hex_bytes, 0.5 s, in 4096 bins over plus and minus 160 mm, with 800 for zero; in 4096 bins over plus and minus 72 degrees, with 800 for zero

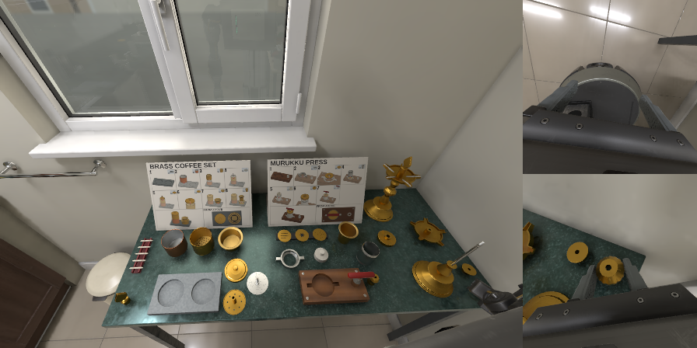R 773 800 251, 55 70 46, 64 0 -77, 46. L -298 1100 -185, 0 99 11, 0 -11 99, 110. Base. Camera 1623, 0 69 72, 100 0 0

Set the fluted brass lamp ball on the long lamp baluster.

B407953E3800800800AB8800800800800800800000800800800
